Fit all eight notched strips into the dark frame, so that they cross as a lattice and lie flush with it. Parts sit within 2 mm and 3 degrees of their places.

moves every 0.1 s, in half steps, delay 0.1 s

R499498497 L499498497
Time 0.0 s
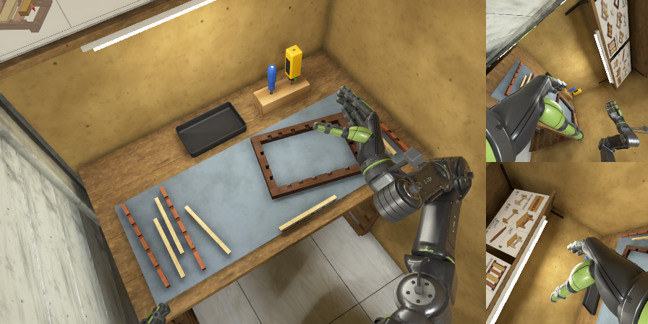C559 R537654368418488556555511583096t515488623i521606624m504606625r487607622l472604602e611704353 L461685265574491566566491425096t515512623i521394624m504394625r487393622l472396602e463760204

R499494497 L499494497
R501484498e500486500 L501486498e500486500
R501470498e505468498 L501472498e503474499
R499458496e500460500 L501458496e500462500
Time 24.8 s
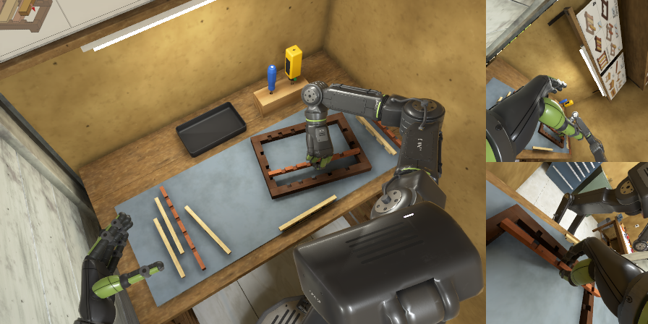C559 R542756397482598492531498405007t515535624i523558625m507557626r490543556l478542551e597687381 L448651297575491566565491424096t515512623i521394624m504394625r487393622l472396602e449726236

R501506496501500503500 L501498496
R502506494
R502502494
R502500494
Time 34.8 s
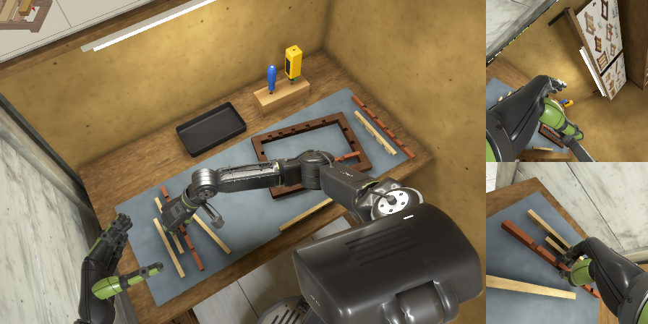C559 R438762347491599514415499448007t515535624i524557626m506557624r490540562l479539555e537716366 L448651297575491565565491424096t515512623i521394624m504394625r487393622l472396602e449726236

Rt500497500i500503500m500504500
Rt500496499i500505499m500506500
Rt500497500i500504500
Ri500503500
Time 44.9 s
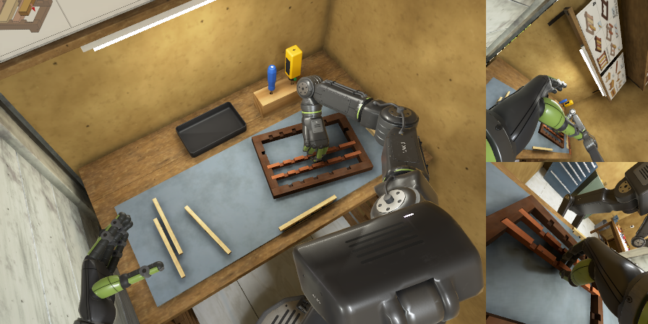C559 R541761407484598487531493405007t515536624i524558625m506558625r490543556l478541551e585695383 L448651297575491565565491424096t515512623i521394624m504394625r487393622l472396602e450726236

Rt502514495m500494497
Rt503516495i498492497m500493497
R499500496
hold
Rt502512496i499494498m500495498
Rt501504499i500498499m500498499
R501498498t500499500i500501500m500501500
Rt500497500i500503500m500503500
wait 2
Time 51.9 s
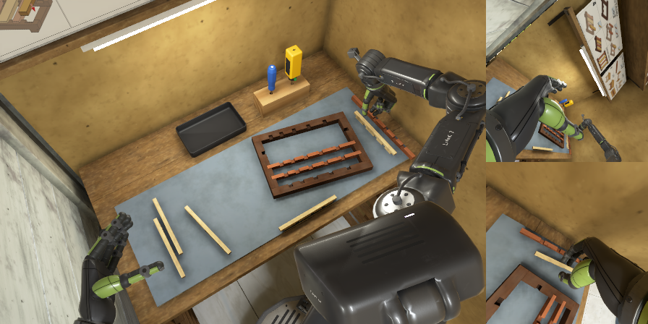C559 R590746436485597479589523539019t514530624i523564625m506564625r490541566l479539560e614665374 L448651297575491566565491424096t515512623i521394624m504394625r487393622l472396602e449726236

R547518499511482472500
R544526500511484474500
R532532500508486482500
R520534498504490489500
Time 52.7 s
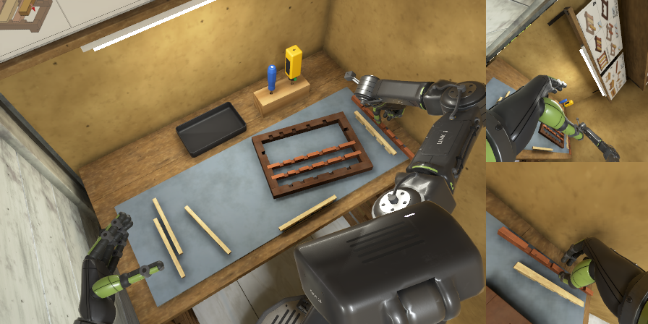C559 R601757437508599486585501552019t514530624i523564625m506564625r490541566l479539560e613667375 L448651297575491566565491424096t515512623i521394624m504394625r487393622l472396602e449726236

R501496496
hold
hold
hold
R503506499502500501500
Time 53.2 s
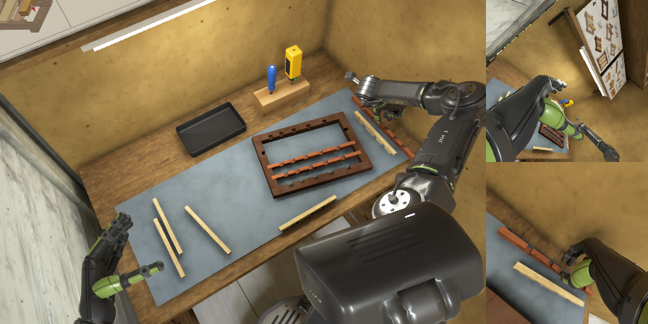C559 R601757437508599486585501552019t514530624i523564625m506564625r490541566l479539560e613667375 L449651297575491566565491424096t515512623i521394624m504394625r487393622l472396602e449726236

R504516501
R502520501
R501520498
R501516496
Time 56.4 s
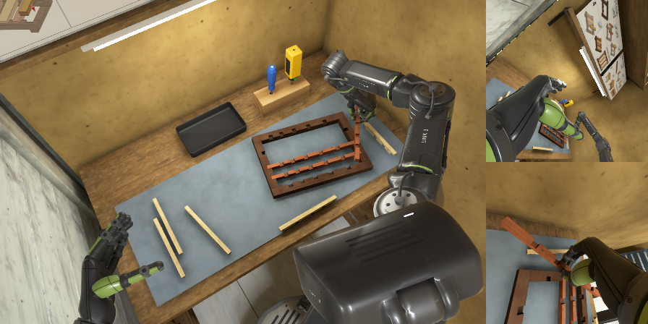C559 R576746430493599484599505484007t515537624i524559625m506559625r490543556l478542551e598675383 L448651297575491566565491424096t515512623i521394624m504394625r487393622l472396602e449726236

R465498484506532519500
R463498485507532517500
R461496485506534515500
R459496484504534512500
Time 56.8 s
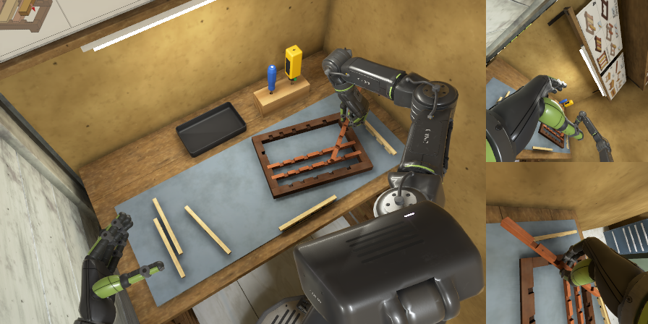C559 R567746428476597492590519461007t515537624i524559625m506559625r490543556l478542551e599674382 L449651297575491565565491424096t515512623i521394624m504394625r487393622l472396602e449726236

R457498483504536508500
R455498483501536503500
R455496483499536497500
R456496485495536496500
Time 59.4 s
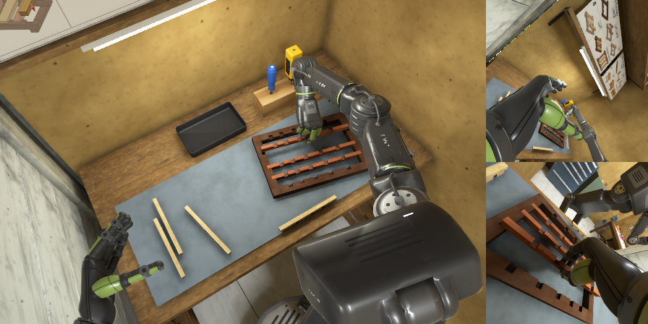C559 R536756421481598488532495406007t515537624i524559625m506559625r490543556l478542551e568688387 L448651297575491566565491424096t515512623i521394624m504394625r487393622l472396602e449726236

R502508494501500503500
R502506494
R502502494
R500498494
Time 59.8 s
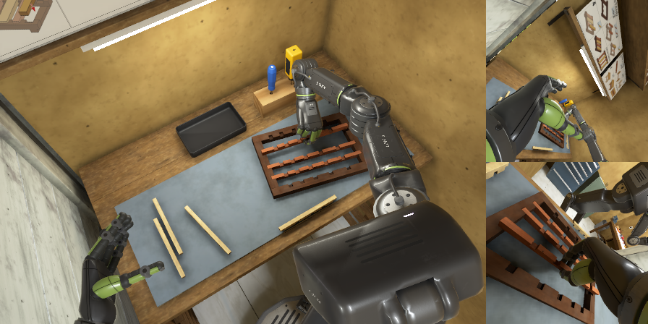C559 R536757420480597488533495406007t515536624i523558625m506558625r490543556l478542551e568689387 L449651297575491565565491424096t515512623i521394624m504394625r487393622l472396602e449726236

R501498492
R504498495
R504498499t502515495i499494498
hold
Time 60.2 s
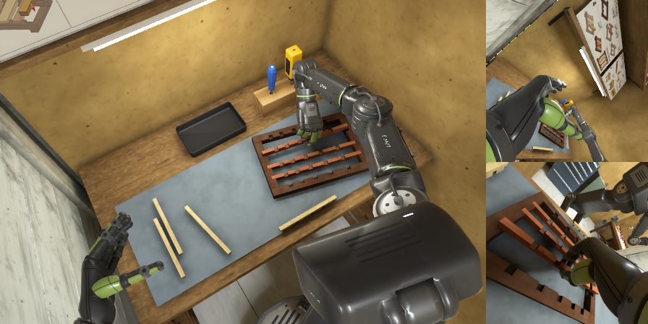C559 R537757420480597488532495406007t514536624i523558625m506558625r490543556l478542551e569689387 L448651297575491565565491424096t515512623i521394624m504394625r487393622l472396602e449726236

hold
hold
R498490499501506504500
R498484499500510506500
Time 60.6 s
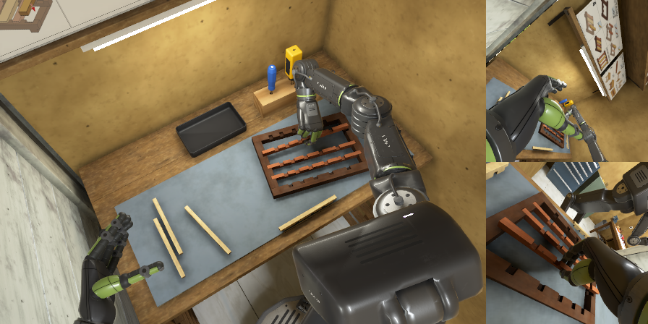C559 R537757420480597488532495405007t515536624i523558625m506558625r490543556l478542551e569689387 L448651297575491566565491424096t515512623i521394624m504394625r487393622l472396602e449726236

R501488498501508504500
hold
R501502496499500502500
R499506496
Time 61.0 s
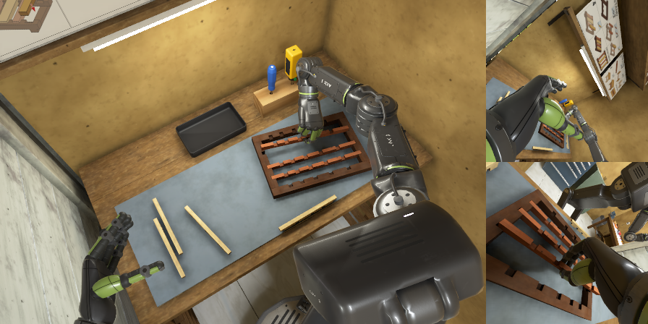C559 R536756421477597490528496404007t515536624i523558625m506558625r490543556l478542551e572688387 L449651297575491565565491424096t515512623i521394624m504394625r487393622l472396602e449726236

R500506494
R503502492
R504498493
R502496494499500502500
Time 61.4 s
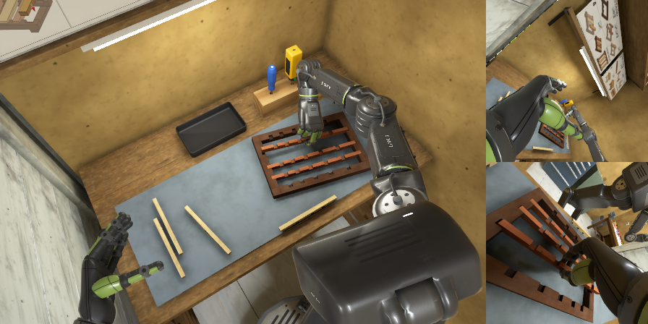C559 R537758420476597489528496404007t515536624i523558625m506558625r490543556l478542551e571689387 L448651297575491565565491424096t515512623i521394624m504394625r487393622l472396602e449726236

R501498496
R501498498
hold
R501496498
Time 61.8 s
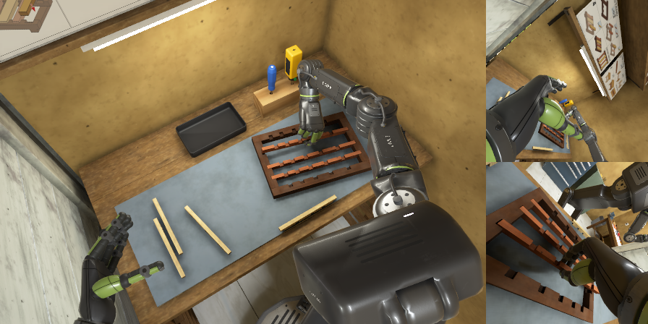C559 R537758420476596489528496404007t515536624i523558625m506558625r490543556l478542551e572689387 L448651297575491566565491424096t515512623i521394624m504394625r487393622l472396602e449726236

hold
hold
R501502498505502491500
R501508498508502484500
R499502497506500487500
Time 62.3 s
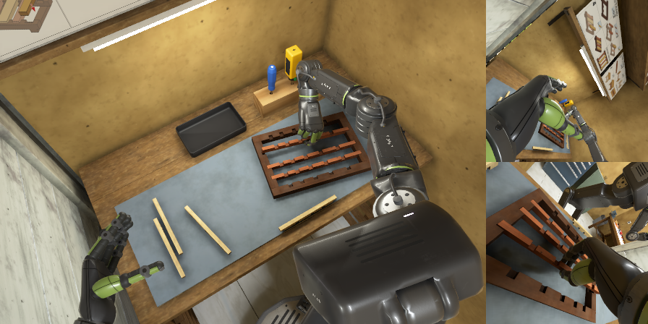C559 R537759420480598491527497404007t515536624i523558625m506558625r490543556l478542551e571689387 L449651297575491566565491424096t515512623i521394624m504394625r487393622l472396602e449726236

R499494496
R503490497
R503488499
R501486498
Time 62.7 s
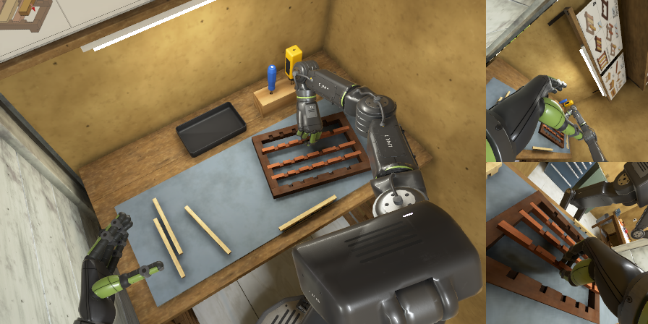C559 R537758420484598493527498404007t515536624i523558625m506558625r490543556l478542551e571689387 L448651297575491566565491424096t515512623i521394624m504394625r487393622l472396602e449726236

R499484496
R499484496499500502500
R499484496498500506500
hold
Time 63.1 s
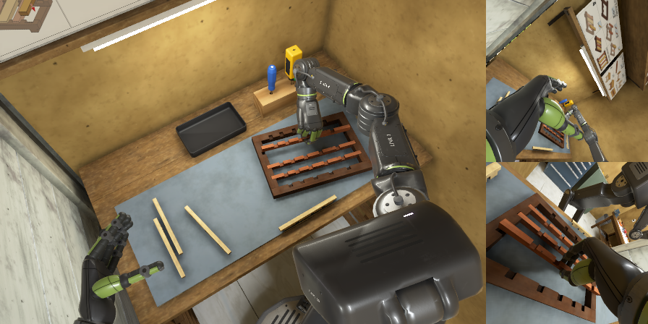C559 R537755420482598492527497404007t515536624i523558625m506558625r490543556l478542551e573687387 L448651297575491565565491424096t515512623i521394624m504394625r487393622l472396602e449726236

hold
R499498497
hold
hold
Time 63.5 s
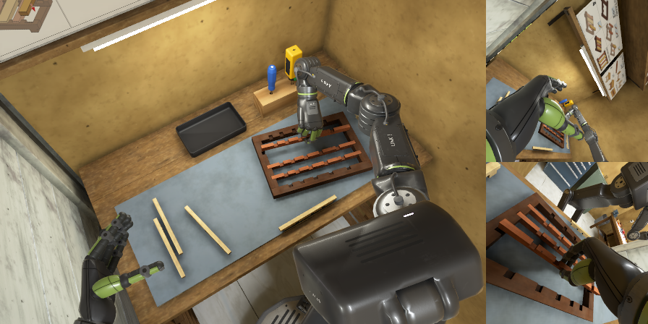C559 R537755420481598492527497404007t515536624i523558625m506558625r490543556l478542551e573687387 L449651297575491565565491424096t515512623i521394624m504394625r487393622l472396602e449726236

hold
R499498497502496501500
R496502499
hold
R499500497500498500500
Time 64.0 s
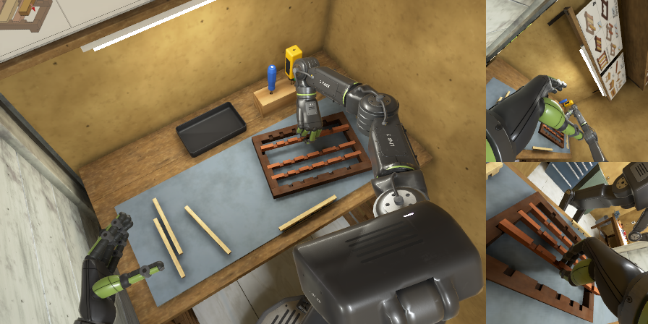C559 R536756420481598492529498404007t515536624i523558625m506558625r490543556l478542551e572688387 L448651297575491565565491424096t515512623i521394624m504394625r487393622l472396602e449726236

R501502496
R501506496
R502506494
R502502494499500502500
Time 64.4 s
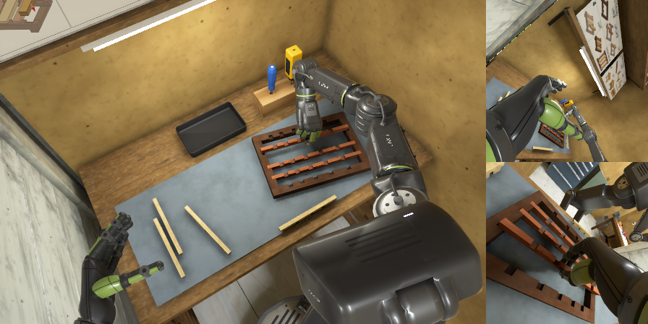C559 R536757420481598492530498405007t515536624i523558625m506558625r490543556l478542551e571688387 L448651297575491565565491424096t515512623i521394624m504394625r487393622l472396602e449726236

R503498492
R503498492
R501498496
R503498499t503515495i499494498
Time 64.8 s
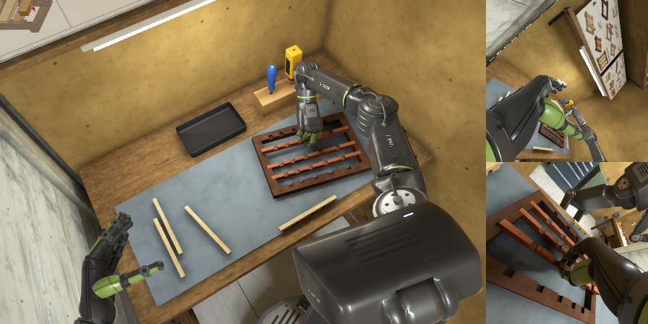C559 R536758420480598492530498405007t515536624i523558625m506558625r490543556l478542551e572689387 L449651297575491565565491424096t515512623i521394624m504394625r487393622l472396602e449726236

hold
hold
hold
R505496497501500498500
R509498499501500496500
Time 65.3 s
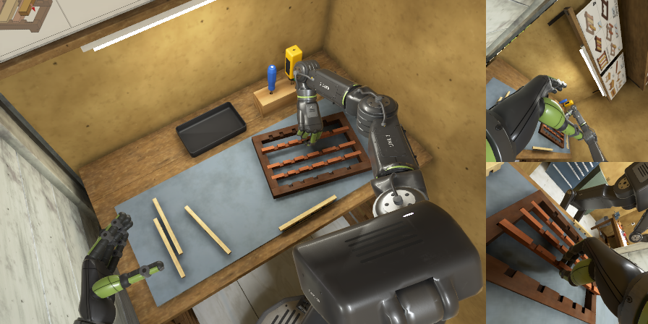C559 R537758420481598491530497405007t515536624i524558625m506558625r490543556l478542551e572689387 L448651297575491565565491424096t515512623i521394624m504394625r487393622l472396602e449726236

R506502500501502496500
R503504499502502494500
R501502498502500494500
R501500498
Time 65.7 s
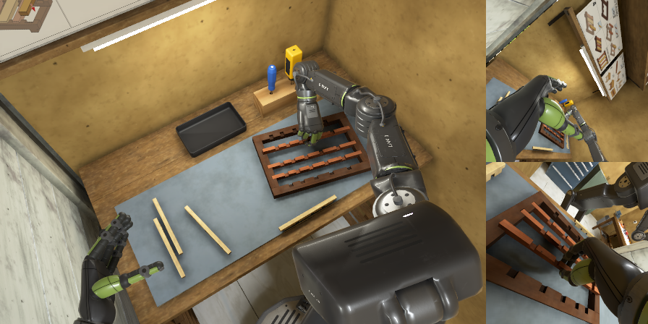C559 R538759420484598492529497404007t515536624i524558625m506558625r490543556l478542551e571689387 L448651297575491566565491424096t515512623i521394624m504394625r487393622l472396602e449726236

hold
R501498498
R499500497
R499500496
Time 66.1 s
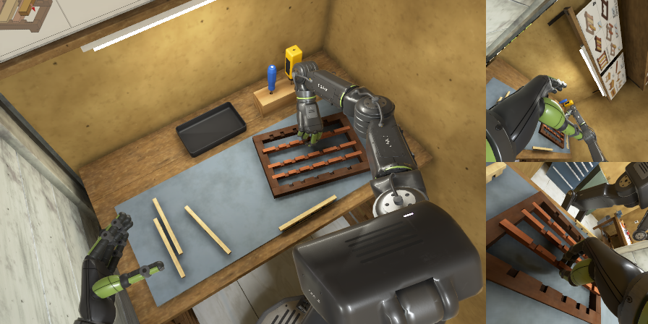C559 R538759420485599493529497404007t516536624i524558625m506558625r490543556l478542551e570689387 L449651297575491565565491424096t515512623i521394624m504394625r487393622l472396602e449726236

R499502496
R499504496
R501506496
R501506496499500502500
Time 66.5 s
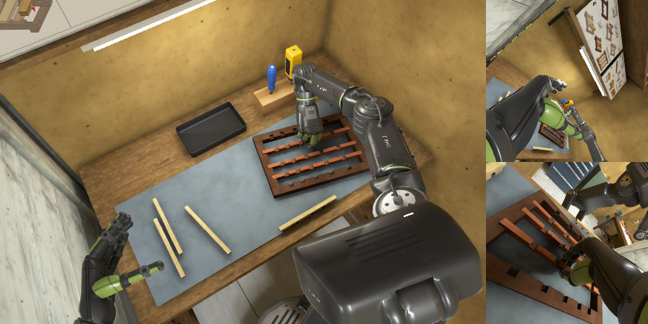C559 R538761420485599493529497404007t516536624i524558625m506558625r490543556l478542551e570690386 L448651297575491565565491424096t515512623i521394624m504394625r487393622l472396602e449726236

R499506497
R499504497
hold
hold
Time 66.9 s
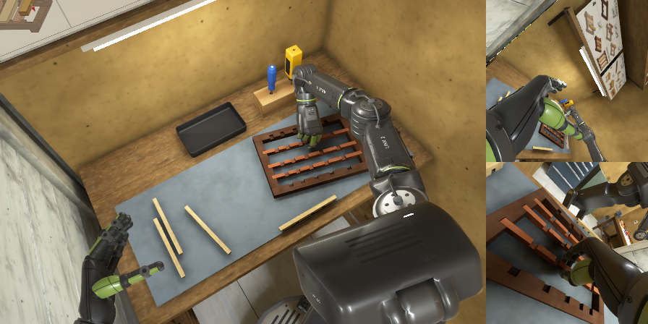C559 R537762420484598492529497404007t516536624i524558625m506558625r490543556l478542551e569691386 L449651297575491565565491424096t515512623i521394624m504394625r487393622l472396602e449726236

hold
Rt501508498i500497499m500496498
Rt500499500i500499500m500499500
Rt500498500i500502500m500502500
R501498498t500497500i500503500m500503500
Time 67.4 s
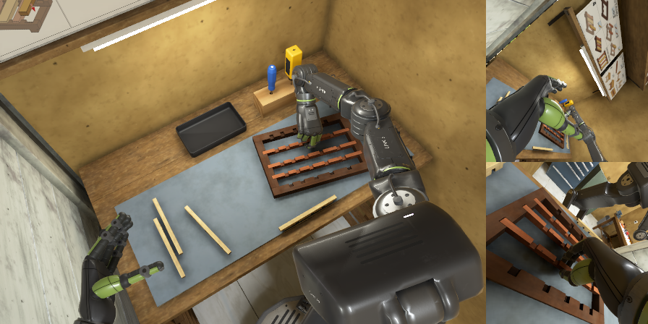C559 R537762420484598492529497404009t515535624i524559625m507559625r490543556l478542551e568691386 L448651297575491566565491424096t515512623i521394624m504394625r487393622l472396602e449726236

hold
Ri500501500
Rt500499500r500500503l500499504
Rr500499504l500499503
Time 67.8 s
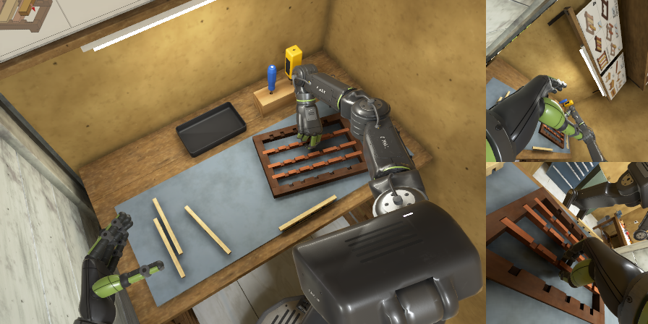C559 R537762420484598492529497404014t515533624i524561625m507562625r490543556l478542551e568691386 L448651297575491565565491424096t515512623i521394624m504394625r487393622l472396602e449726236

R501494496i500501500r500498507l501498506
R501488498t500499500r500499504l500499503
R501476498r500501503l500500503
R501460498r500500502l500500502
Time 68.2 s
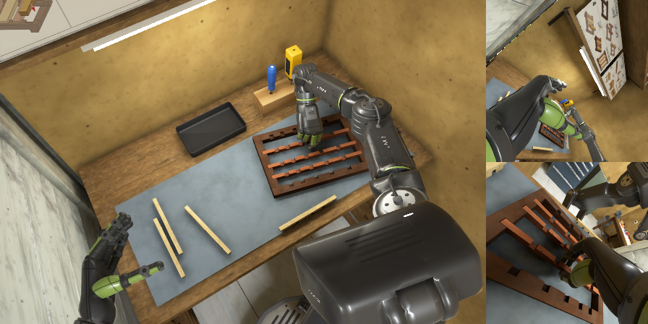C559 R537761421484598492529497404015t515532624i524562625m507562625r490541563l478539557e569690386 L448651297575491565565491424096t515512623i521394624m504394625r487393622l472396602e449726236

R500448494r500500502
R498444480504498501500
R497446465509496503500t500498500i500502500m500502500r500500502l501500501
R497460446516496503500
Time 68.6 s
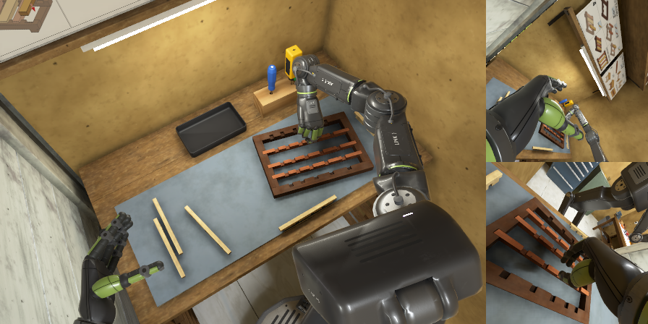C559 R537750418483598494530500405016t515531624i524562625m507562625r490541564l478539558e576686387 L448651297575491565565491424096t515512623i521394624m504394625r487393622l472396602e449726236

R494474430520494504500r500499501
R491488413519490506500
R491494402518490508500
R490498399515490507500
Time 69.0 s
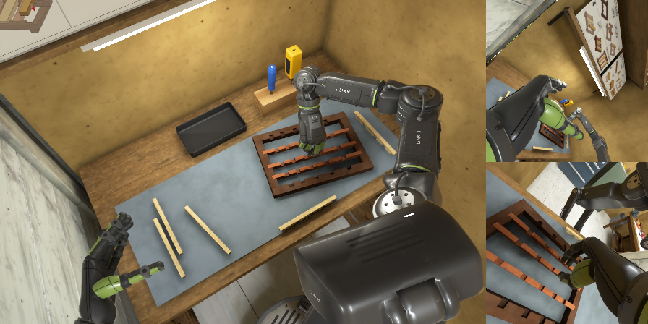C559 R536746403480598508535515408019t515530624i524564625m507564625r490540566l479539559e593679384 L449651297575491565565491424096t515512623i521394624m504394625r487393622l472396602e450726236

R490498398509490505500
R490500399501488503500
R489498401494488498500
R488502403487490496500
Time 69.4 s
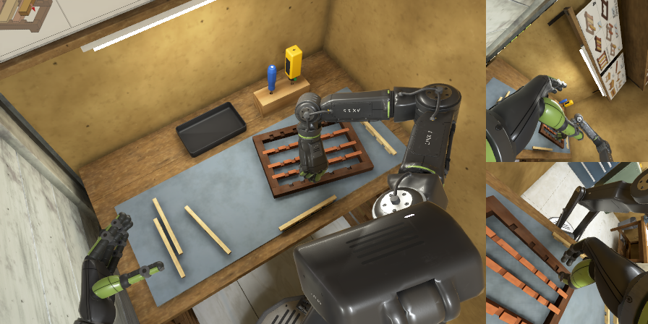C559 R533746379477597511543520412019t515530624i524564625m507564625r490540566l479539559e601676382 L449651297575491565565491424096t515512623i521394624m504394625r487393622l472396602e449726236

R488506405483490494500
R489516414482490492500e469522511
R491526425482490490500
R493530445486494491500
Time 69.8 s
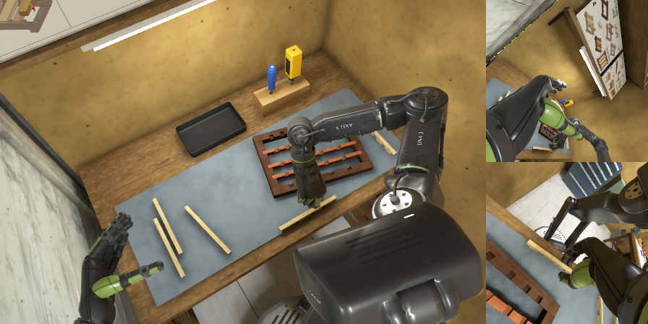C559 R531749361482598498549508413019t515530624i524564625m507564625r490540566l479539559e597679383 L448651297575491565565491424096t515512623i521394624m504394625r487393622l472396602e449726236

R497532465492496493500
R498528482495498496500
R500520494
R501510498
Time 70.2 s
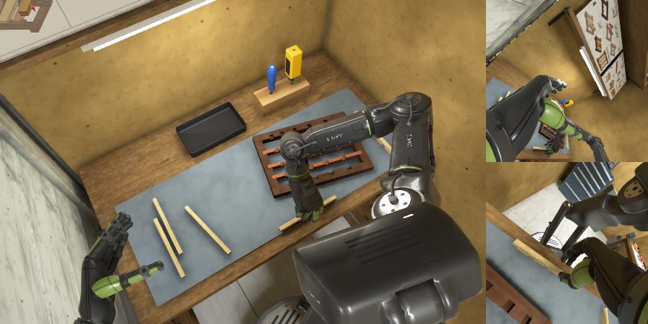C559 R530756355486599492552500415019t515530624i524564625m507564625r490540566l479539559e591685384 L448651297575491565565491424096t515512623i521394624m504394625r487393622l472396602e449726236

R501502498
hold
hold
hold
R501508498
